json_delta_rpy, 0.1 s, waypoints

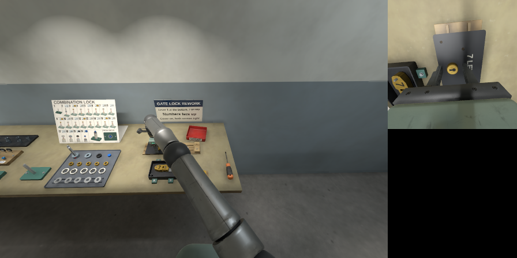R 653 397 32, 0 0 -100, 100 3 0, 48. Camera 17 151 749, 76 1 -65, 1 -100 0

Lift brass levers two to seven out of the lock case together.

{"arm": {"position": {"x": -7.1, "y": -2.4, "z": 29.3}, "rotation": {"roll": 0.2, "pitch": -0.3, "yaw": -0.2}}}
